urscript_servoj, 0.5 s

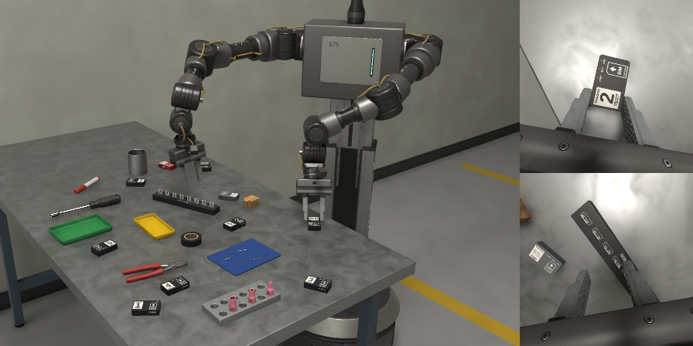R joints 90 40 -116 58 -69 21 -122, 592 -443 98, -6 12 -99, 79 -59 -12, 44. L joints 75 -14 -112 59 -67 -33 -1, 592 -37 18, 49 12 -87, 23 -97 0, 40. Torso joints 843. Base. Camera 2219 207 824, -90 -23 -37, -25 97 1
servoj([1.5754, 0.6928, -2.0171, 1.0099, -1.2025, 0.3676, -2.1378]) # right
rq_move(153) # right
servoj([1.3162, -0.2431, -1.9503, 1.0375, -1.1667, -0.5815, -0.0222]) # left
rq_move(163) # left
set_torso([0.843])
set_base([0.000, 0.000, 0.0000])

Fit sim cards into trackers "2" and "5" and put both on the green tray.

servoj([1.5971, 0.6851, -2.0838, 1.1221, -1.1305, 0.2446, -2.3406]) # right
servoj([1.3171, -0.2415, -1.9494, 1.0399, -1.1675, -0.5815, -0.0219]) # left
rq_move(255) # left
set_base([0.000, 0.000, 0.0006])
